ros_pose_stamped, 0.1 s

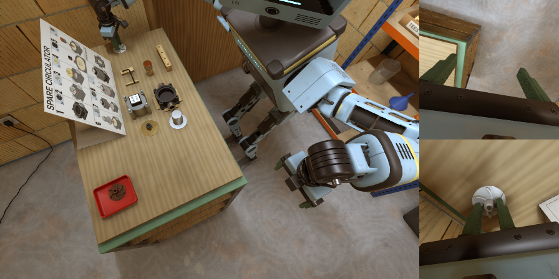R 571 -499 49, 0 0 -100, 51 86 0, 27. L 307 463 231, 0 0 -100, 0 100 0, 110. Base. Camera 589 470 838, -21 -36 -91, -89 46 3
right_pose: {position: {x: 0.5715, y: -0.4992, z: 0.0495}, orientation: {x: -0.263, y: -0.965, z: -0.002, w: 0.002}}
right_gripper: {position: 0.0271}
left_pose: {position: {x: 0.3068, y: 0.4630, z: 0.2314}, orientation: {x: 0.000, y: 1.000, z: 0.000, w: 0.001}}
left_gripper: {position: 0.1100}
base: {forward: 0.0000, left: 0.0000, turn_left: 0.000}

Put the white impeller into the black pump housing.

right_pose: {position: {x: 0.5716, y: -0.4993, z: 0.0493}, orientation: {x: -0.263, y: -0.965, z: -0.002, w: 0.002}}
right_gripper: {position: 0.0101}
left_pose: {position: {x: 0.3068, y: 0.4631, z: 0.2313}, orientation: {x: 0.000, y: 1.000, z: 0.000, w: 0.001}}
base: {forward: 0.0000, left: 0.0003, turn_left: 0.000}
